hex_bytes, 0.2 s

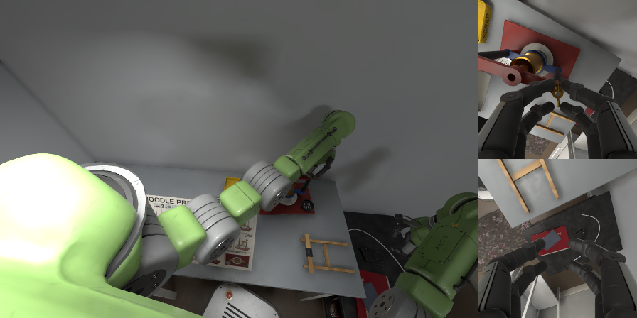R 541 659 176, 0 100 0, 48 0 88, 31, tips 18 -24 147, 18 23 147, -18 23 147, -18 -23 146. L 299 617 442, 0 100 0, 95 0 33, 6, tips 19 12 146, 18 -10 146, -18 -12 147, -18 12 147. Base. Head 28 50. Camera 848, 0 77 64, 100 0 0

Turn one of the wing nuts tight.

800800800800800800C178008008008008008008008008008008008007FD8007A7802802322F508008008008007EB7FA800800800800800800800800800800800
